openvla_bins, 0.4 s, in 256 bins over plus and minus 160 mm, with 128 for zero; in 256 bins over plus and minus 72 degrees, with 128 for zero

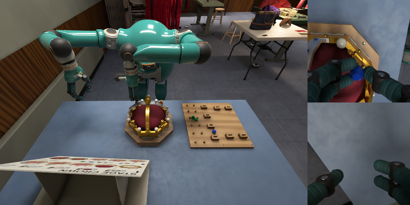R -359 -47 704, 2 71 70, -45 63 -63, 40, tips 0 -29 145, 12 28 146, -12 28 146. L -94 -30 713, 2 71 70, 1 -70 71, 9, tips 0 14 145, 12 -11 146, -12 -13 146. Base. Camera 1421, -2 -72 -70

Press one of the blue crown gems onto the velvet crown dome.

128 128 128 128 128 128 80 128 128 128 128 128 128 128 128 128 128 133 132 128 128 128 0 128 128 129 128 128 128 128 129 128 128 128 128
